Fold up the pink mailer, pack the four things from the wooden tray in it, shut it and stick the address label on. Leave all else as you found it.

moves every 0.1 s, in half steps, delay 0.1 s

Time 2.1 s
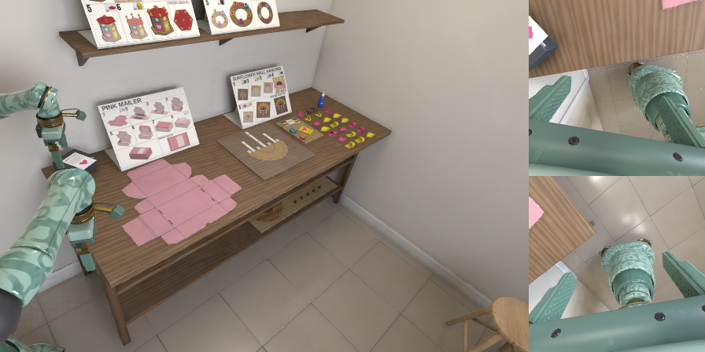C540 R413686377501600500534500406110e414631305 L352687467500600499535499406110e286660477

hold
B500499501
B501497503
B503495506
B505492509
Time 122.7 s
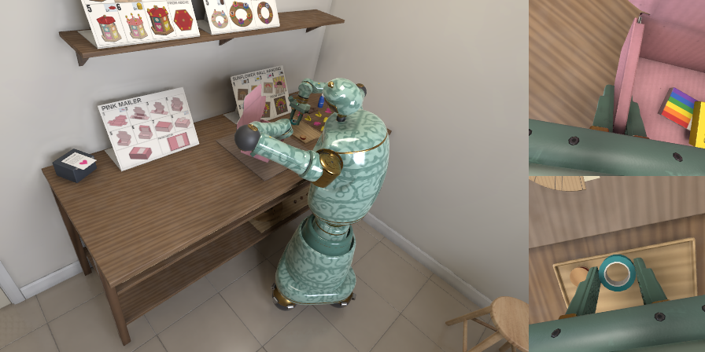C540 R570737661486598485429500570043e651682671 L513726557449584520537500593009e505658487

R448438405498486499500
R448430405500486500500
R450426406499486502500
R450426406497486500500e388488505
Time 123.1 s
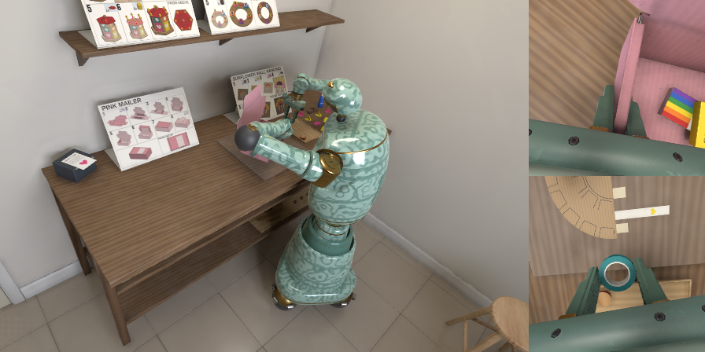C540 R558723641487598485422499563043e634685676 L513726557449584520537500593009e505658487

R451424405498486499500
R449424403500486500500
R449430403499486502500
R446438401497484500500
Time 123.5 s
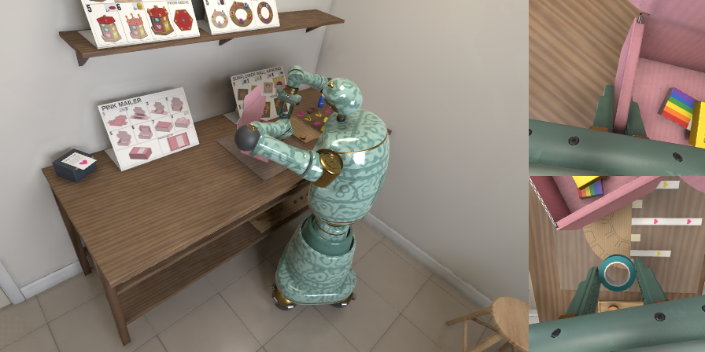C540 R547706621489598484416500554043e608681674 L513726557449584520537500593009e505658487

R444458397497484500500
R441484390499484502500
R443506392499484502500
R445522398499484502500
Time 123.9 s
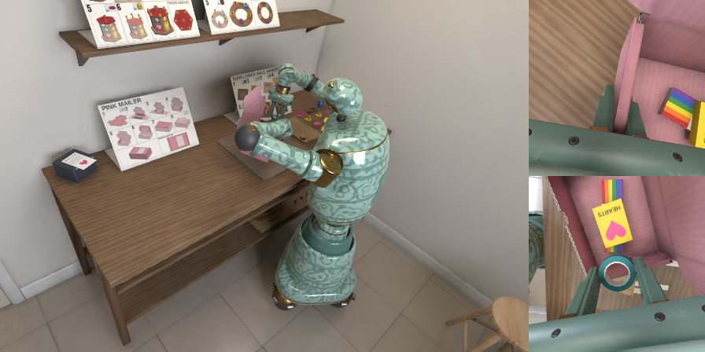C540 R535700598492598482410500544043e582674663 L513726557449584520537500593009e505658487

R456544418499488502500
R471564452499494502500
R488572479
R496562495
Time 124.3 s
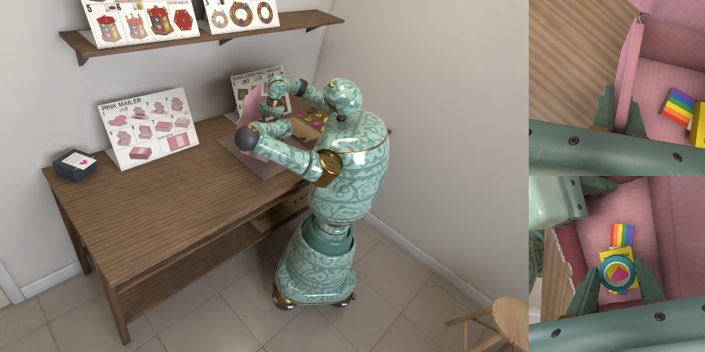C540 R527710583493598482407500537043e567678652 L513726557449584520537500593009e505658487

R500550500499500502500
R502538501
R502526501
hold
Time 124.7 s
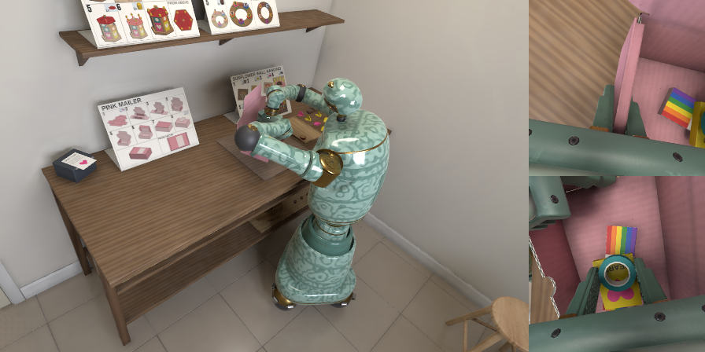C540 R527720583492598481407500537043e568686652 L513726557449584520537500593009e505658487

R503502500500500500514
R501498498500500500513
hold
hold
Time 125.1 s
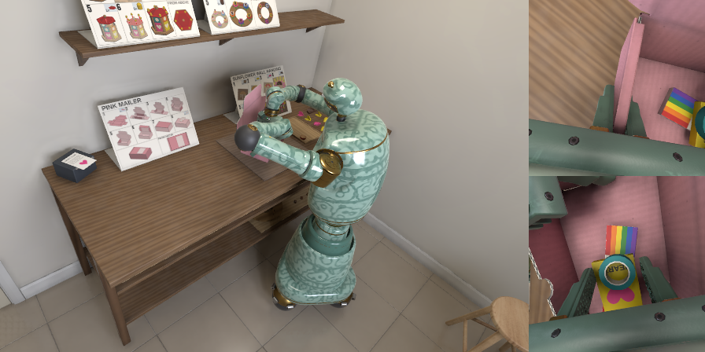C540 R527721583492598481407500537056e568687652 L513726557449584520537500593009e505658487

hold
hold
hold
R503500500
hold
R502500501
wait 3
R503460500
R504422505499500502500
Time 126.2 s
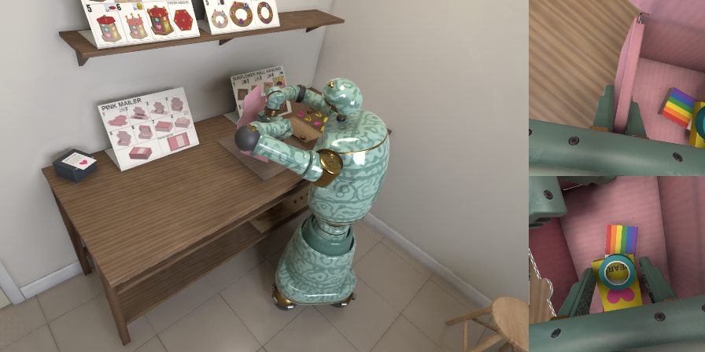C540 R527721583492598481407500537056e568687653 L513726557449584520537500593009e505658487

R508412533495498514500
R513424567490498525500
R521454600484498535500
R527482619481496543500
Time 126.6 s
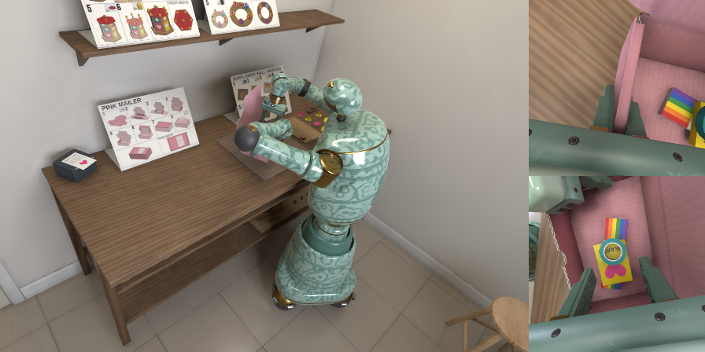C540 R528705590483596477407493536056e575680659 L513726557449584520537500593009e505658487

R528496627480496547500
R527498626480498547500
R526498623479498546500
R528498627479496546500
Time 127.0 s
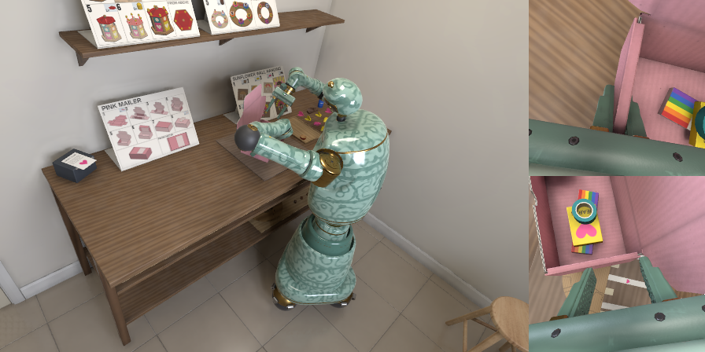C540 R534702617454580462413467537056e611691675 L513726557449584520537500593009e505658487

R530500626483498544500
R532506622487502538500e633414471
R540532608499510512500e584426470
R549560585513518482500e548454478
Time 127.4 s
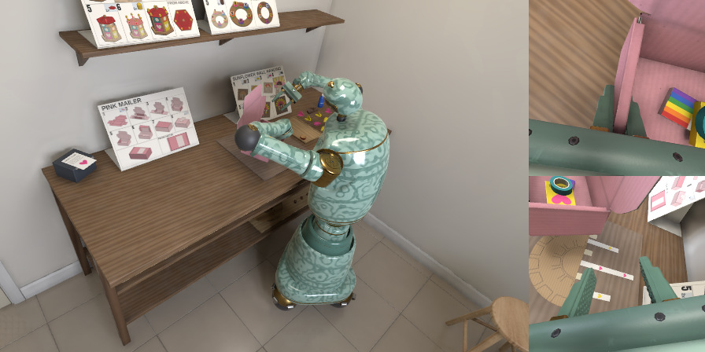C540 R540703643433557452426447541056e649680672 L513726557449584520537500593009e505658487

R551578545522520459500
R551580518527522446500
R548582505529522440500
R545580506531522441500
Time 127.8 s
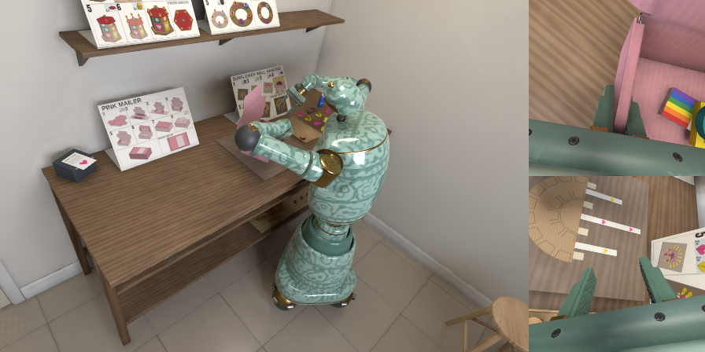C540 R551718656444577470421459545056e654673670 L513726557449584520537500593009e505658487

R546580509531522441500
R553578512526522440500
R566570521508512441500
R583556526489502447503
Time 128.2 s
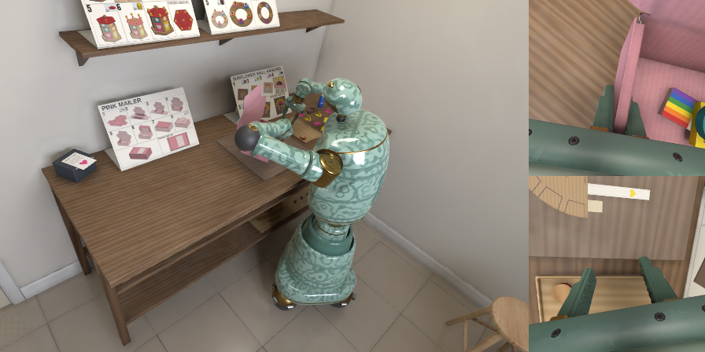C540 R561735658480598495416485552056e643688674 L513726557449584520537500593009e505658487

R595526512482494467500
R598498492487492488493
R577484462510498503500e564390470
R550482445529504508500
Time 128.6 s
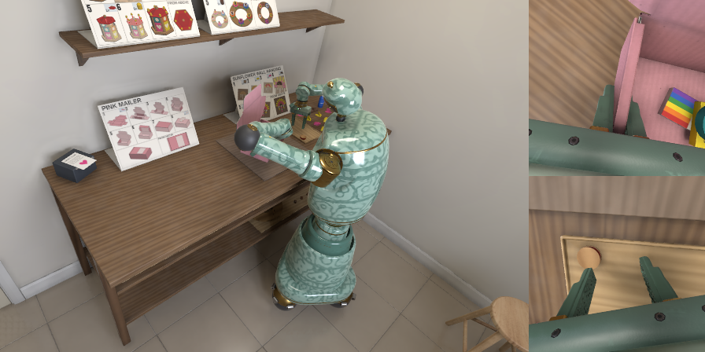C540 R580742661505599486414511550052e650678672 L513726557449584520537500593009e504658487

R524490460522504507500
R507496483
hold
hold
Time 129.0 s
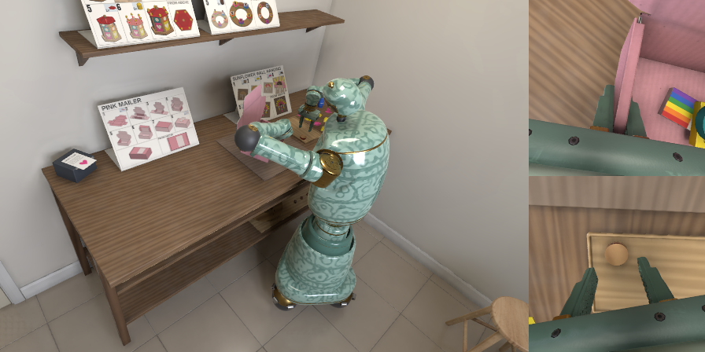C540 R587740653500600500415500552052e656668668 L513726557449584520537500593009e505658487

R501526498
R501552498500500500503
R501556498
R501548498502500501495
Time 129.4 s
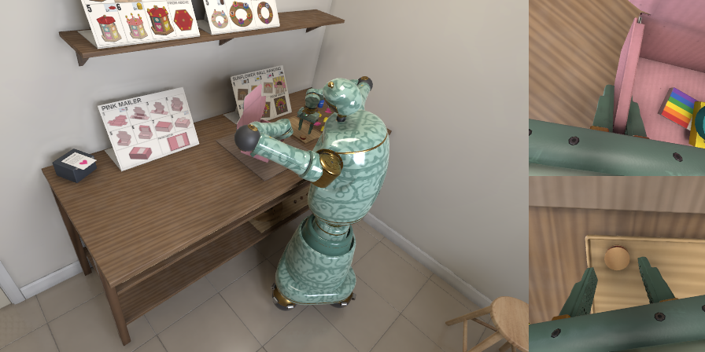C540 R587746653500600500415500552055e654670669 L513726557449584520537500593009e505658487

R501536498502500501500
R501528498
R500514500
hold
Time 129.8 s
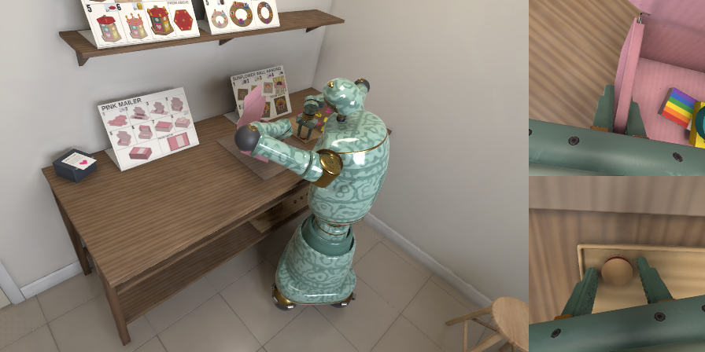C540 R587754653500600500415500552050e652674670 L513726557449584520537500593009e505658487

hold
R503498500500500500490
hold
hold
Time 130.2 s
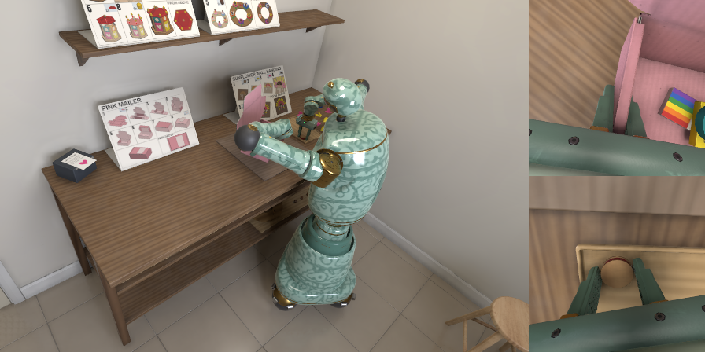C540 R587755653500600500415500552040e652674670 L513726557449584520537500593009e505658487

hold
R501500498500500500490
hold
R501494498
R500470500
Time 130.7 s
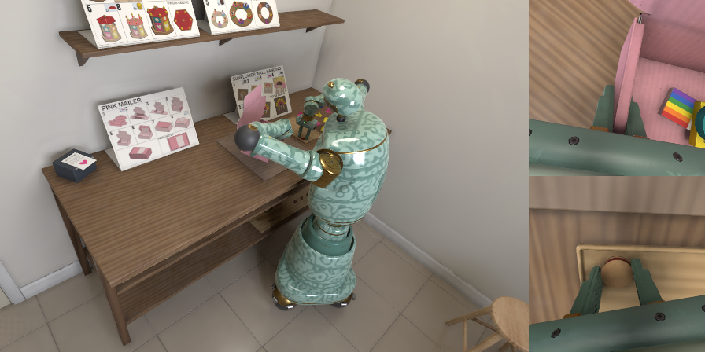C540 R587755653500600500415500552036e652674670 L513726557449584520537500593009e505658487

R500444500
R501432498500500500490
R501436498
R500460500
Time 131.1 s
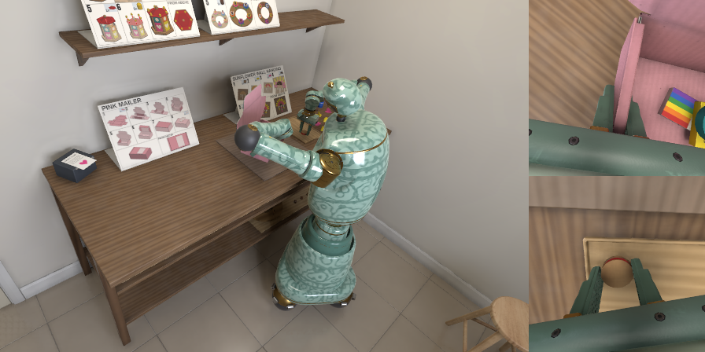C540 R587745653500600500415500552036e655670669 L513726557449584520537500593009e505658487

R500486500
R500498500
hold
R498500503498502499500
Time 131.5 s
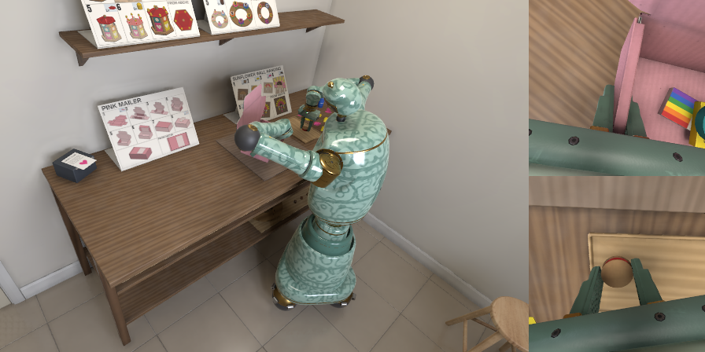C540 R587740653500600500415500552036e656668668 L513726557449584520537500593009e505658487

R482506529486506492500
R463512555478508486500
R445510569483506490500
R431498564498502499500
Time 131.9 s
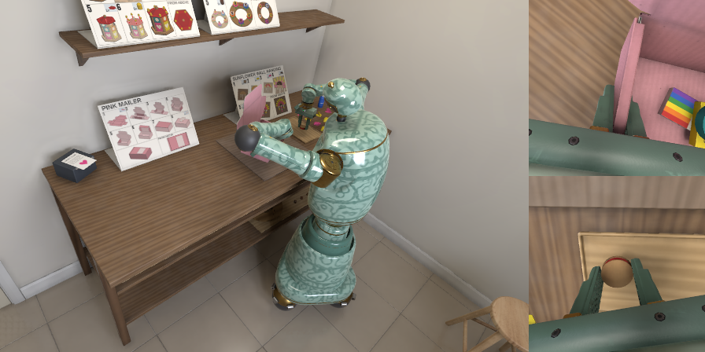C540 R583741659505599491417510555036e651675671 L513726557449584520537500593009e505658487

R425472525514494518500
R423446481524486535500
R420426444513486544500
R417418424495488544500
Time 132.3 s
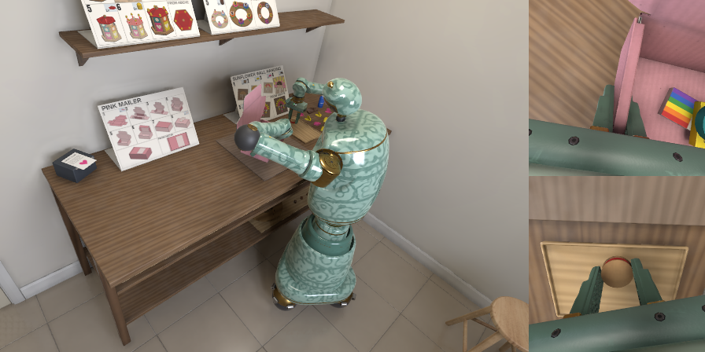C540 R567736665495600497414497551036e642690674 L513726557449584520537500593009e505658487

R415414416484488543500e452532505
R416414414479486542500
R419414411481486540500
R421416405482488534500
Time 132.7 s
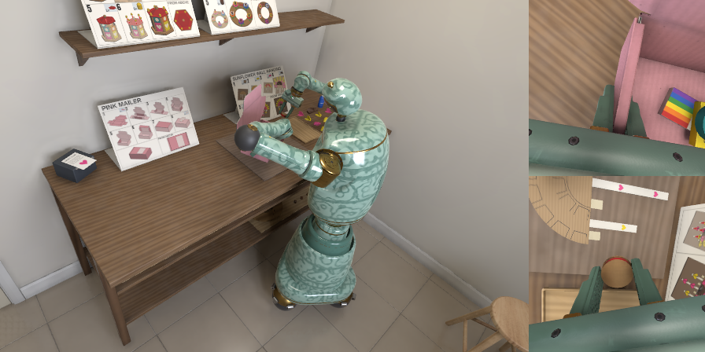C540 R549718648465593487414474545036e631697675 L513726557449584520537500593009e504658487

R435432396491490516500
R452452383501492496500
R470474374512496474500
R485490371520498455500
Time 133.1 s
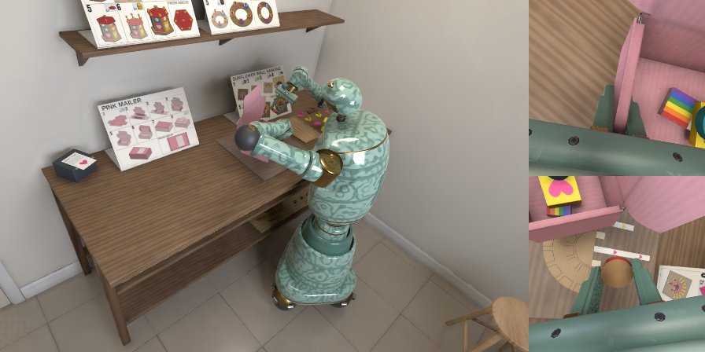C540 R535704626456587479415467540036e605700672 L513726557449584520537500593009e505658487

R493500374526500447500e350394430
R498508384525500449500e375402416
R501532417517500463500e417452430
R501558451508500479500e458498459
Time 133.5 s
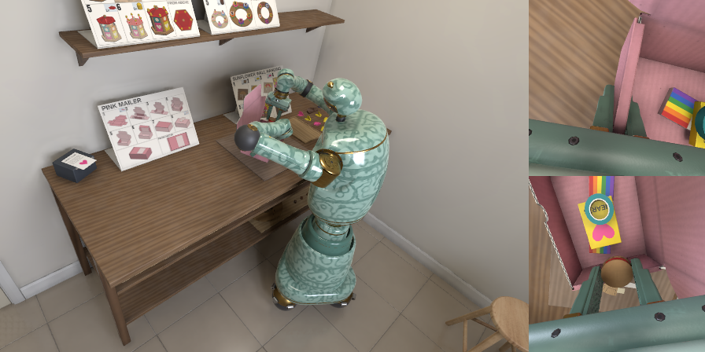C540 R533704599490599496407492537036e573679657 L513726557449584520537500593009e505658487

R503566480501500491500
R502560494
R501548498
R503534500
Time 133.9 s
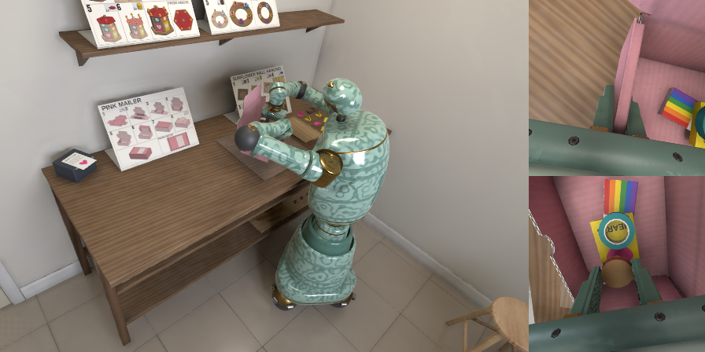C540 R533717592500600500407500537036e568683652 L513726557449584520537500593009e505658487

R502518501
R502506501500500500514
hold
R501498498
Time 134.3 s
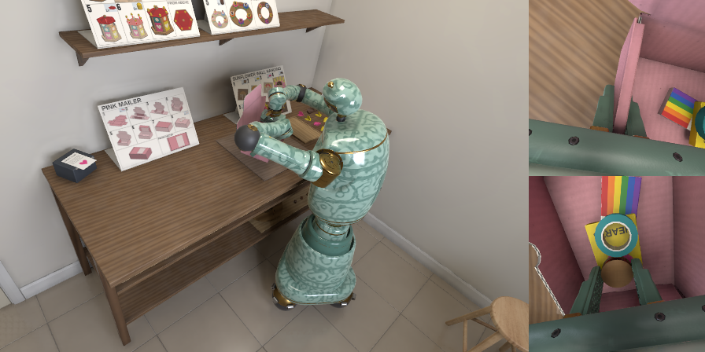C540 R533722593500600500407500537036e568686653 L513726557449584520537500593009e505658487

hold
hold
hold
R500462500
R500422500500498500500
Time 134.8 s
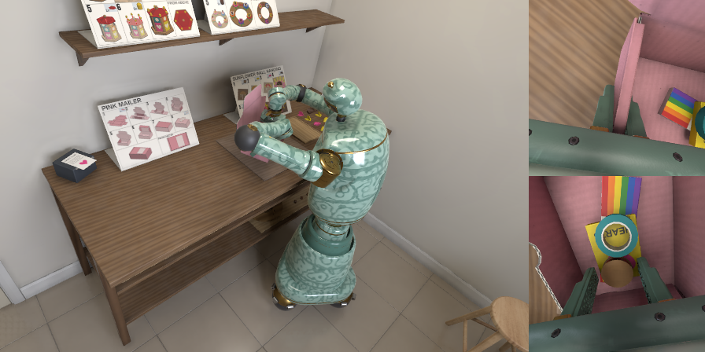C540 R533721593500600500407500537050e568686653 L513726557449584520537500593009e505658487

R501400498500488500500
R504398501500474500500
R513422512503456500500
R525456523503440500500
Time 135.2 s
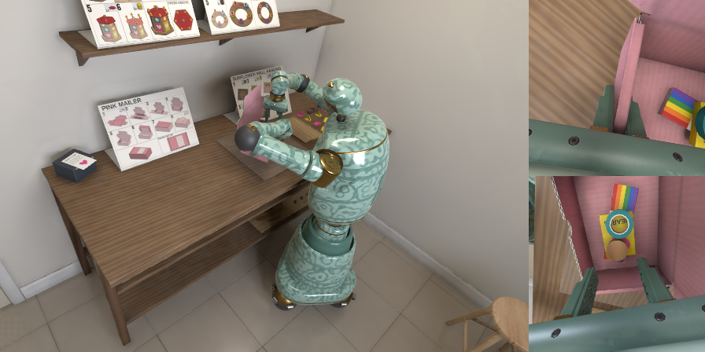C540 R533700593500600500403500524050e568672651 L513726557449584520537500593009e505658487

R535480533502434501500
R541490539502434501500
R543496543503436500500
R544498545503434500500
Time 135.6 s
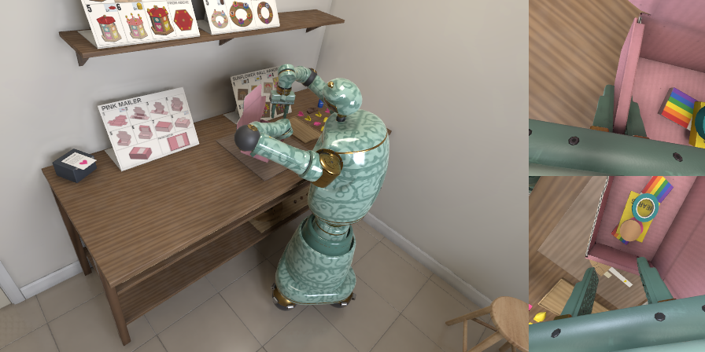C540 R541696601499600502403500475050e576664657 L513726557449584520537500593009e505658487

R545500543502434501500
R545498543502434501500
R544498545503434500500
R543498543503434500500
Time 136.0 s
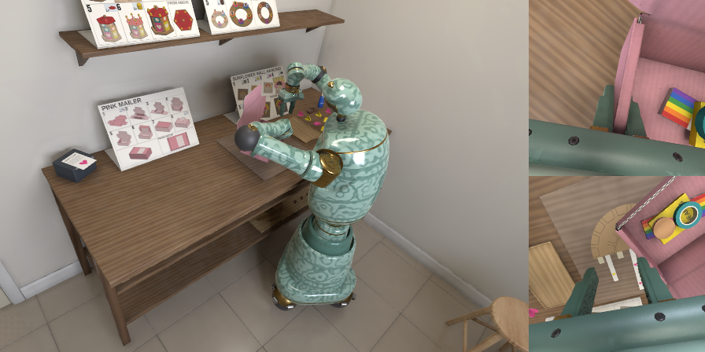C540 R550696610497600502427500432050e589663665 L513726557449584520537500593009e505658487

R542500541503434500500
R538498535502434501496
R525498523502438501500
R513498512502444501486
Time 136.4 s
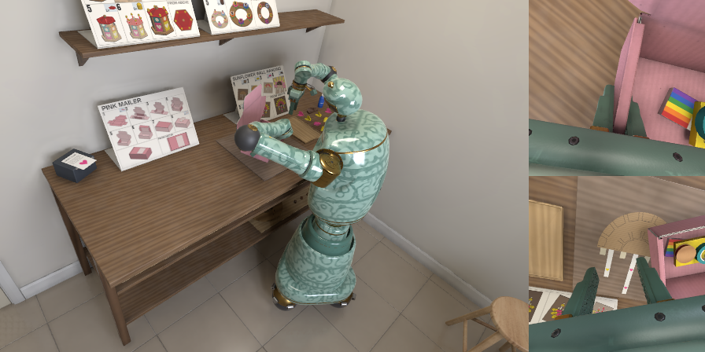C540 R559696619496600502468500405046e603663671 L513726557449584520537500593009e505658487

R505498504503466500500
hold
hold
hold
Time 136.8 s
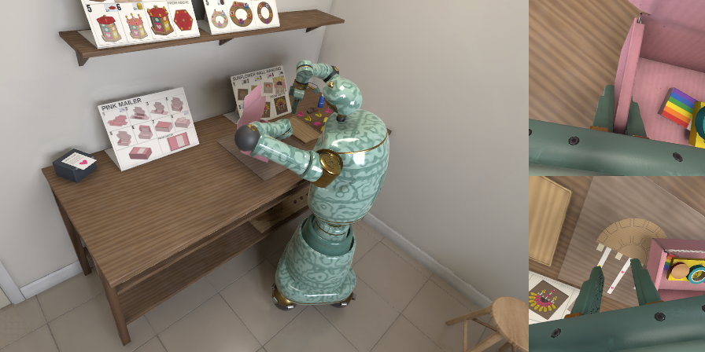C540 R560696620495600502489502401035e606662671 L513726557449584520537500593009e505658487

B500501499
B501507497
B501515494
R498500496500500500500 B502522490
B503530486
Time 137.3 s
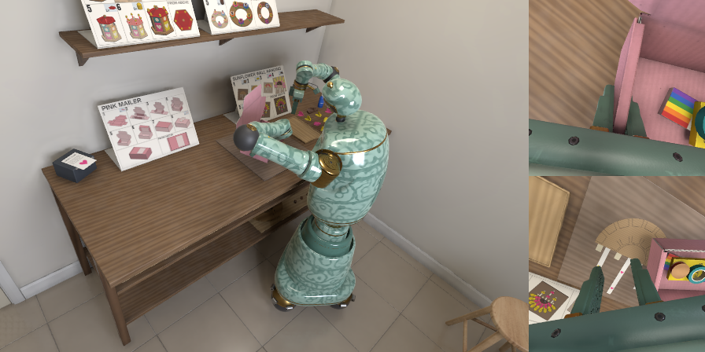C540 R559696618495600502488501401035e606662669 L512726556449584520538500593009e503658485

R501498498 B503537483
B504543480
B505550477
B506555475
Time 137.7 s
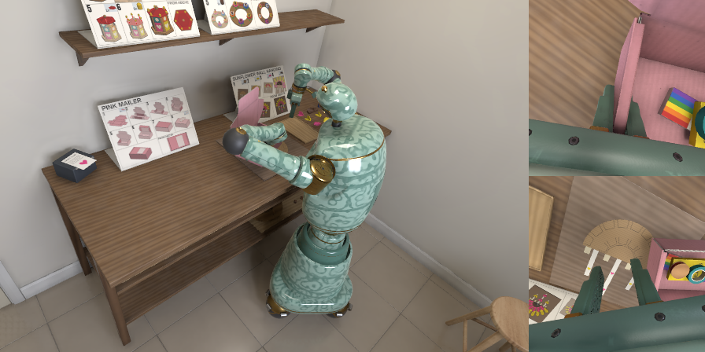C540 R556696607495600502483501402035e606663656 L506726547450584523542500591009e493658478

R500500500 B506560472
B507564471
B507568469
B507569469
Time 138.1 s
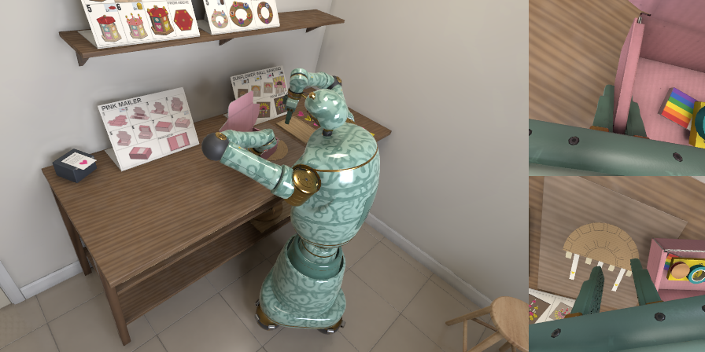C540 R550696590495600503475501403035e604663635 L495726534452584527550500587009e477658466

B508571468
B508571467
B508570467
B508570468
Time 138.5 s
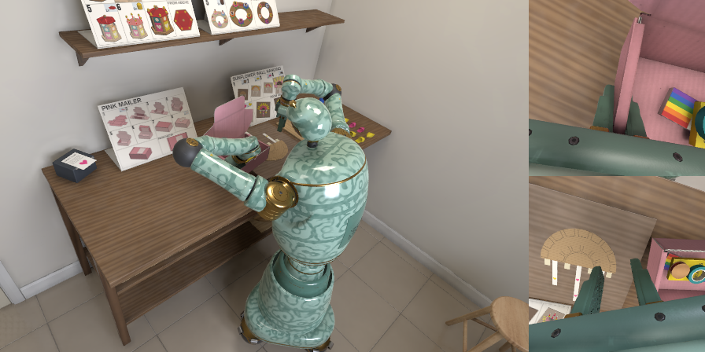C540 R541696570496600503466502406035e599663610 L481726520455584531558500582009e456658454

B507569469
B507566470
B506560472
B506556474
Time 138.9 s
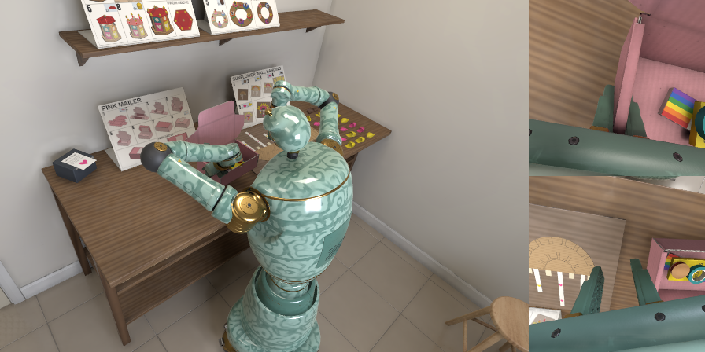C540 R530696552496600504457502410035e592663586 L466726508459584536565500576009e435658445

B505551477
B504545480
B504540482
B503532485
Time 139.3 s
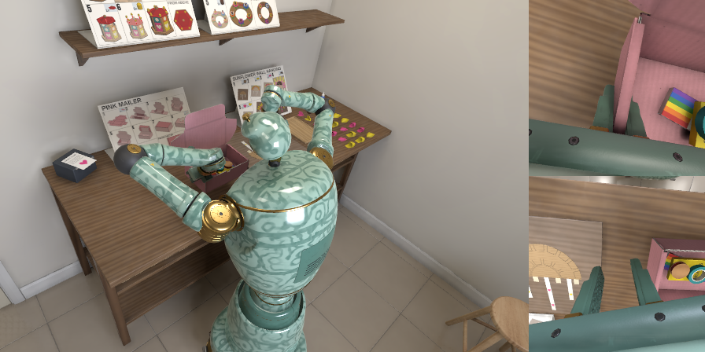C540 R521696539497600504450502413035e585663568 L454726500461584538570500571009e419658439

B502524489
B502517492
B501509496
hold
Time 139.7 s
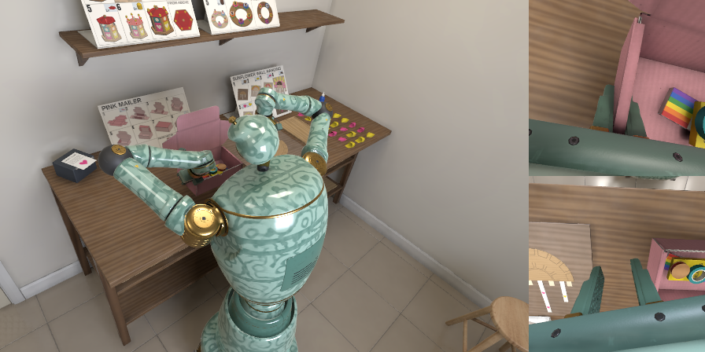C540 R516696533497600504447502415035e581663560 L448726496463584540573500568009e410658436

hold
hold
hold
hold
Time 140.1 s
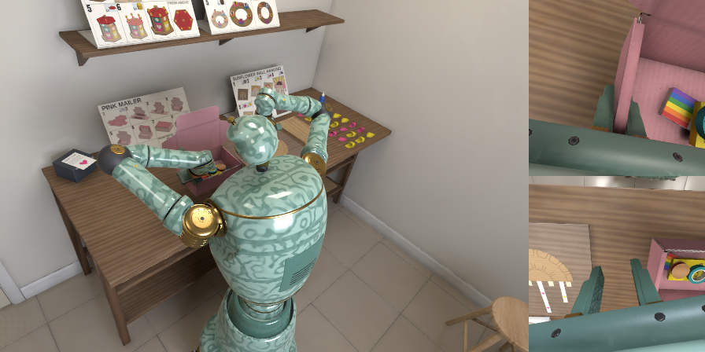C540 R516696533497600504447501415035e581663559 L447726496463584540573500568009e410658436

hold
R490502507500476500500 L478514513
R478506516501452498500 L453528527
R470508520500442497500 L439536532
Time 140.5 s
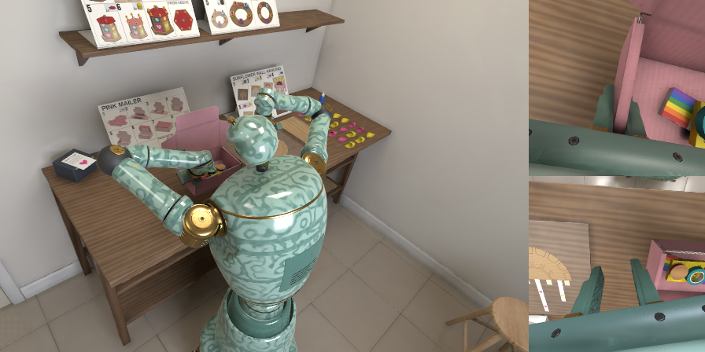C540 R516696533496600504453501412035e580663559 L446727497463584540573500568009e409659436

R472508522501440498500 L437536536
R472508522500438500500 L440536535
R472508522500438500500 L441538534503498500500
R472508522501438498500 L449542529
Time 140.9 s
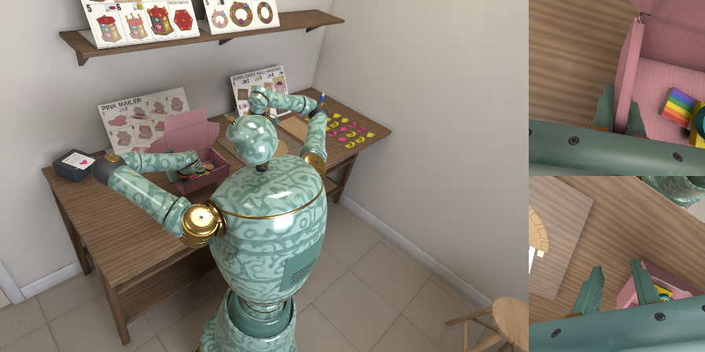C540 R509698538497600502496502400035e577662560 L433735505463584539573500568009e406666433

R472508522501440498500 L459546522
R472508522500440500500 L476552512
R473508520500442500500 L492552504
R477506518500446500500 L500540500
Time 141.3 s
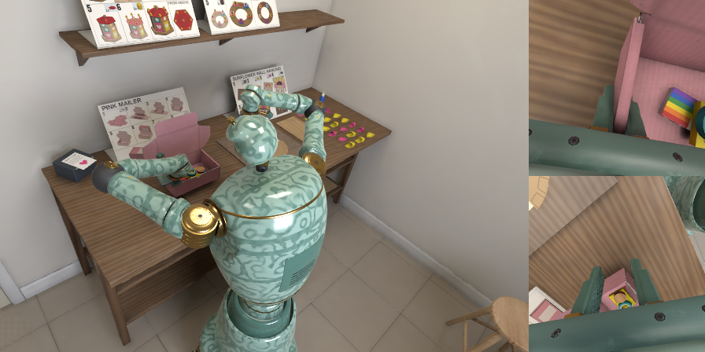C540 R503701543498600501541501409035e572661560 L424746510462584539572500569009e404674433

R479504515501452498500 L501522498
R479504515501456498500 L503514500
R481506513500460500500 L503512500
R490502507502476501500
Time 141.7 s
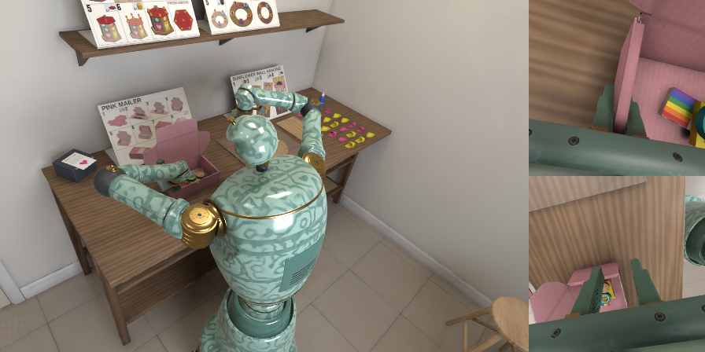C540 R498702547499600500572501431035e568660560 L424753510462584540573500569009e404678434

R499500502502492501500 L500502500502500501526
hold
hold
hold
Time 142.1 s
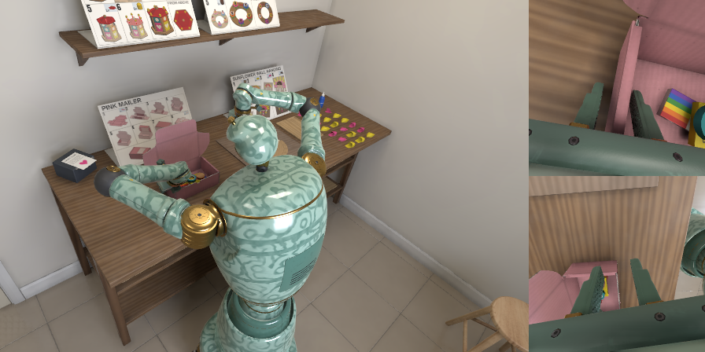C540 R496702548499600500579501439035e567660560 L424753510463584540573500569035e404678434

R499500502500498500500 L500498497498500499500
R491502506500484500500 L498472499490500490500
R485504511500468500500 L497436500479500482500
R481504513501458498500 L498412499473498476500
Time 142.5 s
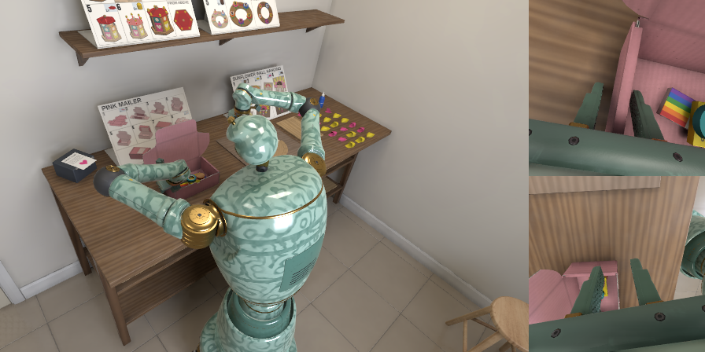C540 R495703549499600500582501443035e566660560 L423751510466587537573500569035e404676434

R482504514501458498500 L499402492472492470500
R486502509500470500500 L497402470475476470500
R492500504500482500500 L494408451481460471500
L491414434486450475500
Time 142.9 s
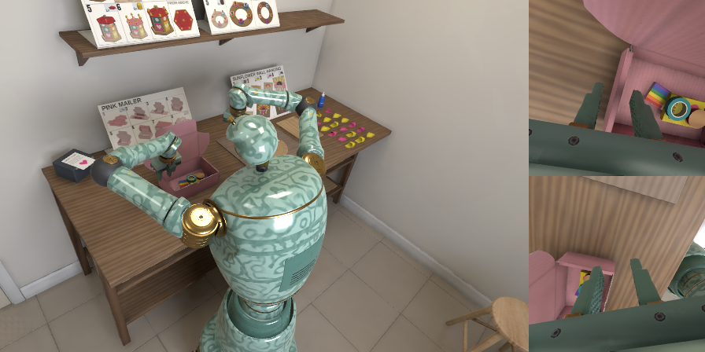C540 R492704552500600500595500468035e563659560 L423732507482597517567499574035e405665431

L490420429487444478500
L491426431487446481500
L492434440489452482500
L495460462493470490500
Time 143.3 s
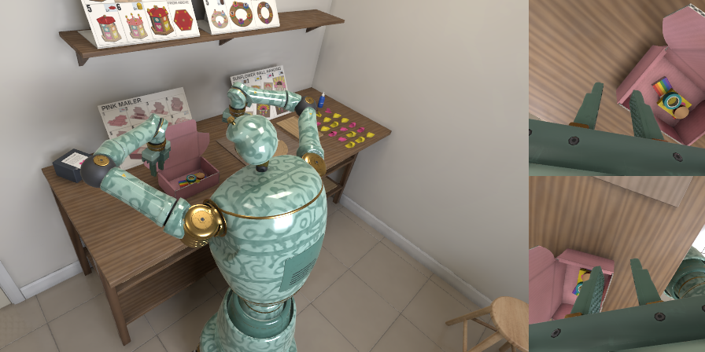C540 R491704552500600500596500471035e562658560 L421714493495600504533498594035e404657421

L499484484
L500498497498498499500
hold
R497500500 L498498499500496500500
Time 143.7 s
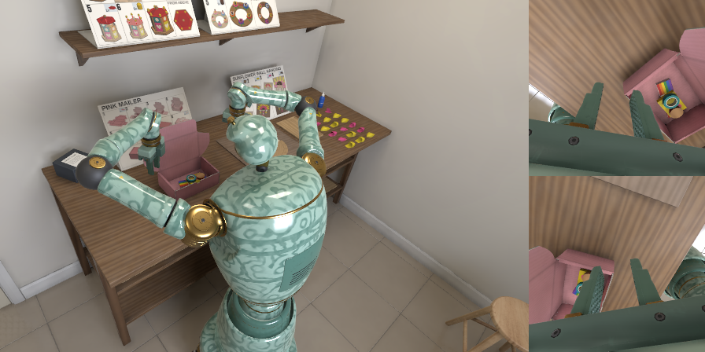C540 R491704552500600500596500471035e562658560 L420709489500600500521500598035e404655417

R482500504 L494490508500478500500
R465500511 L487482518500460500500
R450500518500504497500 L481480526497448500500
R442500522501510496500 L477482535496444502500
